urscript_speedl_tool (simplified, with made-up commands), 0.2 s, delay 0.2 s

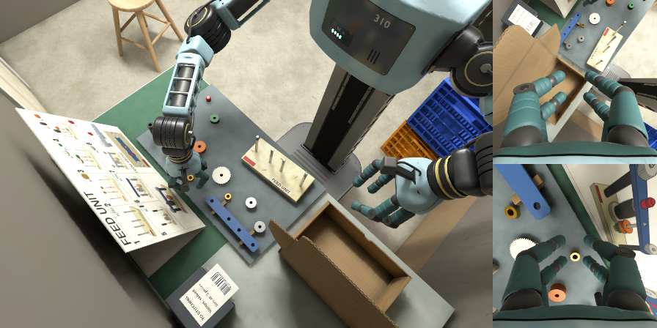R -145 806 297, 3 99 -14, -98 0 -20, 25, tips 19 -20 131, 19 20 131, -19 20 131, -19 -20 131. L 222 535 168, -44 89 9, 20 0 98, 27, tips 19 22 131, 19 -22 131, -19 -22 131, -19 22 131. Base. Camera 847, 1 92 40, 100 -1 0

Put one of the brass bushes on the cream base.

right: speedl(in_tool([0.000, 0.000, 0.000, 0.00, 0.00, 0.00]), a=5)
right: rq_move(198)
right: set_thumb([0.000, 0.000, 0.000])
right: set_index([0.000, 0.000, 0.000])
right: set_middle([0.000, 0.000, 0.000])
right: set_ring([0.000, 0.000, 0.000])
left: speedl(in_tool([0.000, 0.000, 0.000, 0.00, 0.00, 0.00]), a=5)
left: rq_move(194)
left: set_thumb([0.000, 0.000, 0.000])
left: set_index([0.000, 0.000, 0.000])
left: set_middle([0.000, 0.000, 0.000])
left: set_ring([0.000, 0.000, 0.000])
set_base([0.000, 0.000, 0.00])
